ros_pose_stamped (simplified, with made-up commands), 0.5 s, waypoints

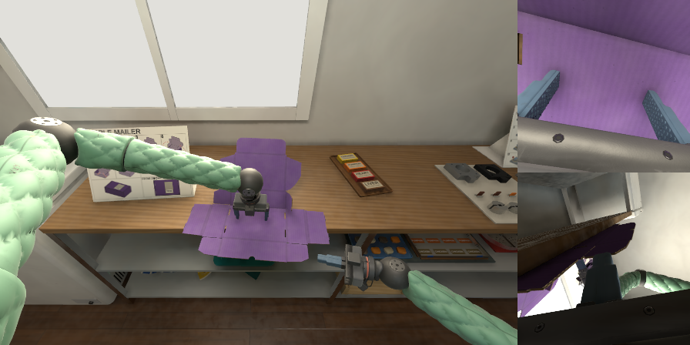R 476 -211 820, 30 94 -17, -95 30 0, 0. L 638 24 836, 13 -1 -99, -8 -100 0, 100. Base. Head 0 40. Camera 141 -4 1480, 76 0 -65, 0 -100 0
right_pose: {position: {x: 0.4757, y: -0.2109, z: 0.8197}, orientation: {x: -0.452, y: 0.616, z: 0.380, w: 0.521}}
right_gripper: {position: 0.0000}
left_pose: {position: {x: 0.6380, y: 0.0239, z: 0.8358}, orientation: {x: 0.997, y: -0.038, z: 0.066, w: 0.003}}
left_gripper: {position: 0.0997}
base: {forward: 0.0000, left: 0.0000, turn_left: 0.000}
head: {pan: -0.001, tilt: 0.699}

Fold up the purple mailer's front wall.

right_pose: {position: {x: 0.4772, y: -0.1179, z: 0.7937}, orientation: {x: -0.398, y: 0.559, z: 0.421, w: 0.593}}
left_pose: {position: {x: 0.6385, y: 0.0260, z: 0.8198}, orientation: {x: 0.997, y: -0.038, z: 0.068, w: 0.002}}
left_gripper: {position: 0.1000}
head: {pan: 0.002, tilt: 0.699}
